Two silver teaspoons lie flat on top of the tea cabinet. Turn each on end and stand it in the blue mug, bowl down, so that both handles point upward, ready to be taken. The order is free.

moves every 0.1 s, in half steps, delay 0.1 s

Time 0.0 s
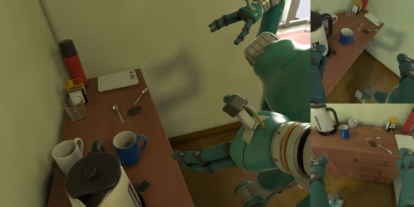C536 R562572440416546471463491593126t500425646i512574647m488574647e619616478 L522569316453547575569466564126t500575645i512426647m488426647e557608238

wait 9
R498500501t500501500i500499500m500499500
R491500504501498497500t500509500i500491500m500491500e451490524
R481496511507498495500t500512500i500488500m500488500e412476543
R459494520513498490500t500511500i500489500m500489500e446464535
R439494529517496484500t500508499i500490499m500490499e500452520
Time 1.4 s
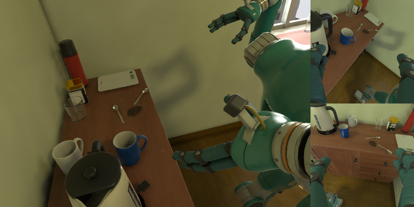C536 R560571441417548471462490592115t500433646i512565647m488565647e609613483 L522569316453547575569466564126t500575645i512426647m488426647e557608238

R421498535522494480500t500506500i500489500m500489500e531434515
R406504539526492475500t500506500i500489500m500489500e519420522
R397514535528490474500t500506500i500488500m500488500e479414527
R394520527528488474500t500507500i500489496m500489496e449416527
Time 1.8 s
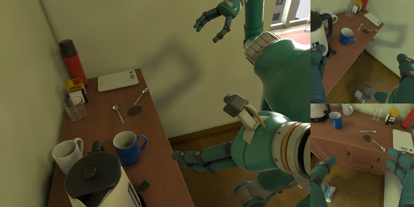C536 R548571447425561475457483589096t500441646i512554647m488554647e611600488 L522569316453547575569466564126t500575645i512426647m488426647e557608238

R394528518527488473500t500508500i500489491m500489491e439420525
R397536510527488473500t500509500i500487485m500487485e433418517
R399544505525486473500t500509497i500489488m500489488
R402550502523484472500t500509493i500489493m500489493
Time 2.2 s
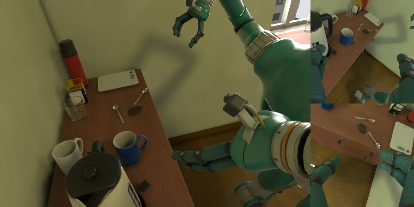C536 R523577453444581483443476578068t500451646i512536638m488536638e598582493 L522569316453547575569466564126t500575645i512426647m488426647e557608238

R405554498523484472500t500509489i500490497m500490497
R405558494522486475500t500512487i500494499m500494499
R409562492519486474500t500510490i500495499m500495499
R413566491517484475500t500508495i500498500m500498500
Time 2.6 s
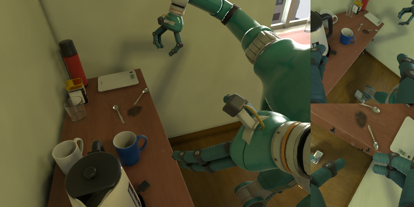C536 R505586452461592491431478568046t500463637i512525631m488525631e580568492 L522569316453548575569466564126t500575645i512426647m488426647e557608238

R416570489517484475500t500506498
R420574487515484474500t500505500
R424576488514484472500t500505500
R428580490514482472500t500503500
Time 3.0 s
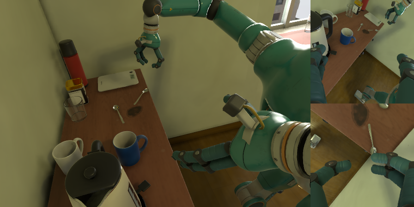C536 R485602450484599500418487556032t500474629i512522631m488522631e559558484 L522569316453548575569466564126t500575645i512426647m488426647e557608238

R437586491511484475500
R448588490507488482500
R463582495505492491500
R477568497
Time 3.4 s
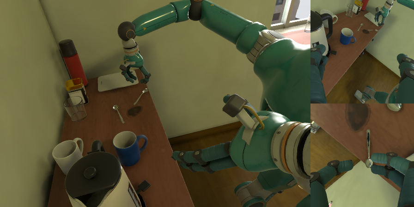C536 R472621448503600507411499546029t500477629i512522631m488522631e539554470 L522569316453548575569466564126t500575645i512426647m488426647e557608238

R488548499500500500500e481502482
R496530500500500500500e493496490
R498512501
R500504500
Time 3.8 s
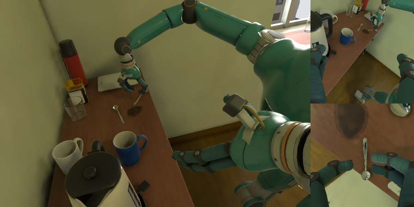C536 R468632447505600508411501545029t500477629i512522631m488522631e534554466 L522569316453548575569466564126t500575645i512426647m488426647e557608238

hold
hold
R498508501500502500500t500503500i500496500m500496500
R495518502t500501499i500498499m500498499
R495528502t500506497i500495498m500495498
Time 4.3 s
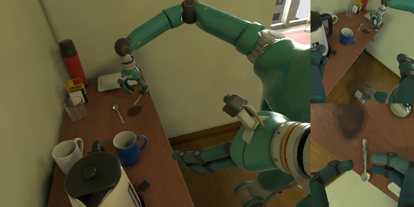C536 R468633447504600508411500545028t500477629i512522631m488522631e533554465 L522569316453547575569466564126t500575645i512426647m488426647e557608238

R495536502t500500499i500499500m500499500e490500487
R497542503t500504499i500496499m500496499
R498540501t500500502i500500501m500500501
R500536500t500501500i500498500m500498500
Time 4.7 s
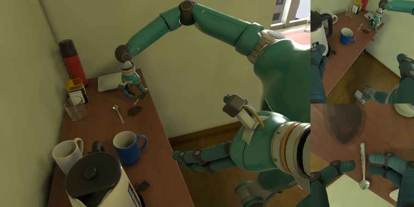C536 R467640448505600508411501545022t500480628i512519630m488519630e531555463 L522569316453547575569466564126t500575645i512426647m488426647e556608238

R500530500t500499501i500501501m500501501
R500520500501500502500e494498492
R500512500e497494493
Ri500502502
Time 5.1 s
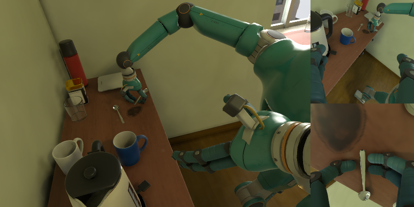C536 R467647448504600508411500546020t500481629i512517629m488518630e529556461 L522569316453547575569466564126t500575645i512426647m488426647e556608238

R502508499t500499501
Rt500499502i500503503
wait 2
R500502500i500503504
R500498500t500498502i500504504
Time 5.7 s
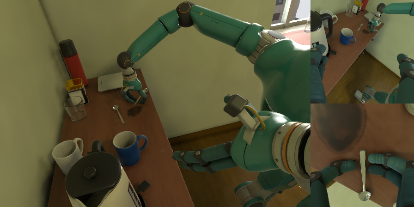C536 R467647448503600508411499546020t500481629i512517629m488518630e529556461 L522569316453547575569466564126t500575645i512426647m488426647e556608238

Rt500498502
Ri500504503
R501504502t500505500i500497502m500496500
Ri500495500m500495500
Rt500505499i500495500m500495500
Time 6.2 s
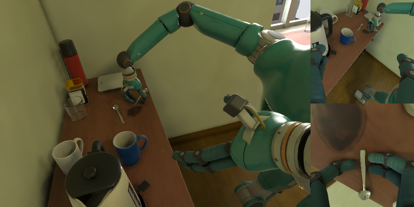C536 R467647447503600508411500546020t500481630i512517631m488517631e529556461 L522569316453547575569466564126t500575645i512426647m488426647e556608238

Rt500504499i500495500m500495500
Ri500495500m500495500
Rt500503500i500496501m500495500
R502502499t500503500i500496501m500495500
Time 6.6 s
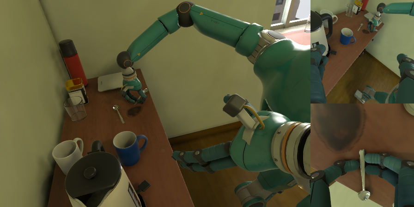C536 R467647448503600508411500546008t500487629i512511630m488511631e529556461 L522569316453547575569466564126t500575645i512426647m488426647e556608238

Rt500504500i500496501m500495500
Rt500499500i500499501m500499500
Rt500501499i500499500m500499499
R502502499t500503498i500498499m500498498
R502496499t500503498i500499499
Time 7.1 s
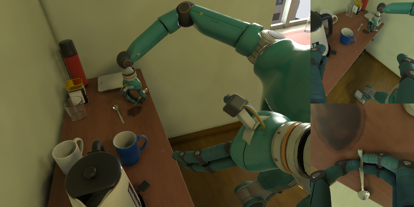C536 R467647448503600508411500546003t500488630i512508630m488508631e529556461 L522569316453547575569466564126t500575645i512426647m488426647e556608238

R502488499t500504498i500498499m500497499
R500476500
R500468500
R500462500500502500500
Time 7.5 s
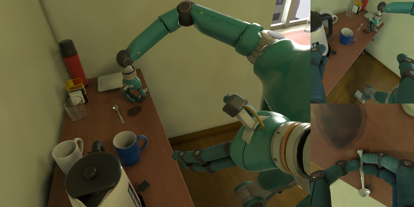C536 R467644448504600508411500545003t500488629i512508630m488507631e530555461 L522569316453547575569466564126t500575645i512426647m488426647e556608238

R500462500
R499474498
hold
R500500500
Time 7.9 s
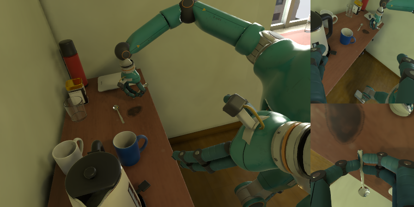C536 R467637448504600508411500546003t500488630i512508630m488507631e532553463 L522569316453547575569466564126t500575645i512426647m488426647e556608238

hold
R500500500
R501490497496498500500
R501478493492498501500
R499456483486498504500
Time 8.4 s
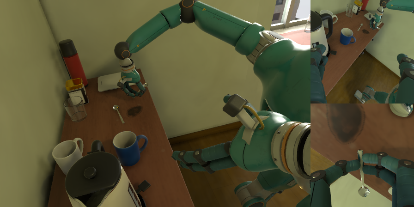C536 R467636447504600507411500546003t500488630i512508630m488507631e532553463 L522569316453547575569466564126t500575645i512426647m488426647e556608238

R500438470479498507500
R500424450473496508500
R499418433469496509500
R497420418467496510500
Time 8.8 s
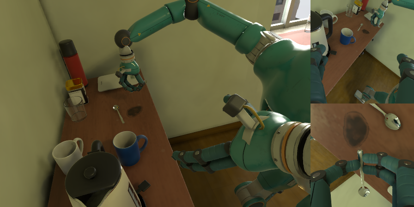C536 R467624440499600492410503543003t500488630i512508630m488507631e537551467 L522569316453547575569466564126t500575645i512426647m488426647e556608238

R498426411467496510500
R496434403468494512500
R497442399468494512500
R497448394470496511500
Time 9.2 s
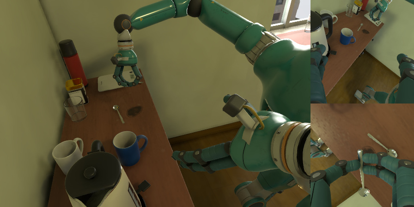C536 R466607421492595469408505539003t500488630i512508630m488507631e540549469 L522569316453547575569466564126t500575645i512426647m488426647e556608238

R496454392470496511500
R495460391468496512500e489498490
R497466390469496514500e487502490
R498472387469496514500
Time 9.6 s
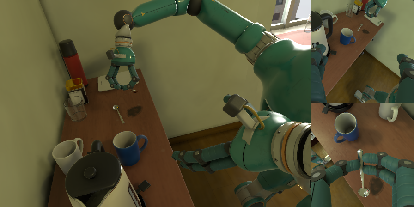C536 R466596397486584448406505535003t500488630i512508630m488507631e538547466 L522569316453547575569466564126t500575645i512426647m488426647e556608238

R497478385467496515500
R496484388463496516500
R497492394464496518500
R498500411468496516500
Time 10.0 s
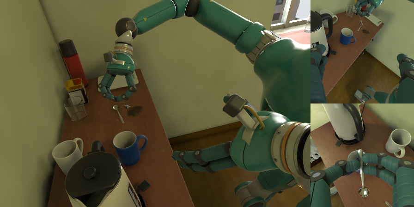C536 R465591372479567429405504531003t500489630i512508630m488507631e534547462 L522569316453547575569466564126t500575645i512426647m488426647e557608238

R498506431471498513500
R498508455478498510500
R499506474487498506500
R500502489
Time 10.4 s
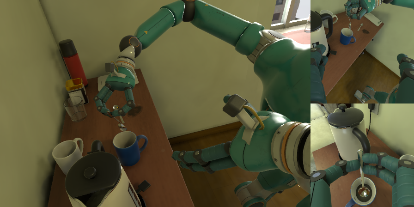C536 R465591357475549417404501529003t500489630i512508630m488507631e530550459 L522569316453547575569466564126t500575645i512426647m488426647e557608238

R501502497498500501500
hold
hold
R501508497
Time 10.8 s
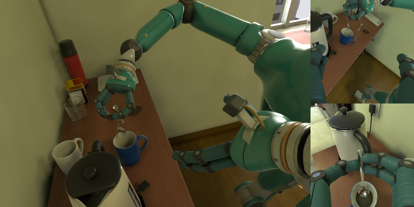C536 R465591355475547415404500529003t500489630i512508630m488507631e529551459 L522569316453547575569466564126t500575645i512426647m488426647e557608238

R503518497503500501500
R503534497504500500500
R504548498
R503560501502500499500
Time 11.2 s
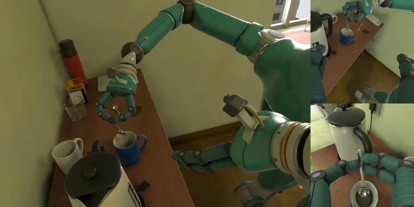C536 R465595355475548416404500529003t500489630i512508630m488507631e528552458 L522569316453547575569466564126t500575645i512426647m488426647e557608238

R502564504
R502562504
R502556504
R502546504
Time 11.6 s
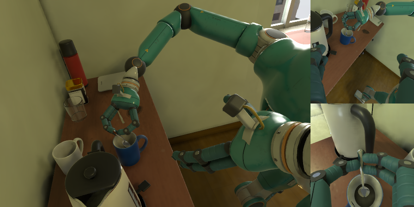C536 R465608355475549416404500529003t500489630i512508630m488507631e526557458 L522569316453548575569466564126t500575645i512426647m488426647e557608238

R501536502
R501524502
R501514502t500502499
Rt500501500i500499500m500499500
